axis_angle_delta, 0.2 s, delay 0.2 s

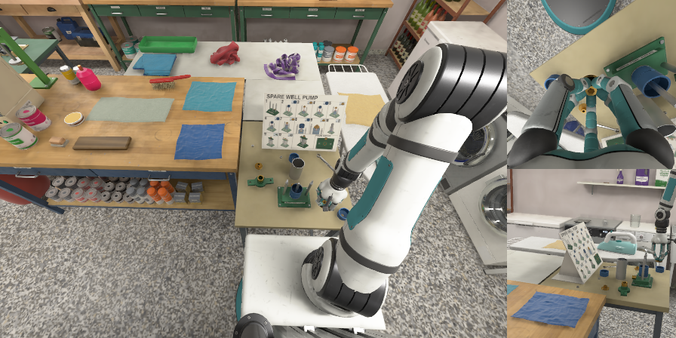R 372 -102 125, -4 3 -100, 99 11 -4, 14, tips 0 -14 147, 13 -5 148, 9 13 147, -10 12 147, -14 -5 147. Base. Camera 11 188 938, 54 2 -84, 3 -100 0

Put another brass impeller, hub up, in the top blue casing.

position: 2.8 4.0 6.4; rotation: -0.02 0.00 -1.00 15.7; gripper: 0.0; thumb: 0.0 0.9 -0.5; index: -1.5 0.5 -0.9; middle: -0.7 -1.2 -0.7; ring: 0.8 -1.1 -0.7; little: 1.2 0.4 -0.7
base: 0.0 0.0 0.0
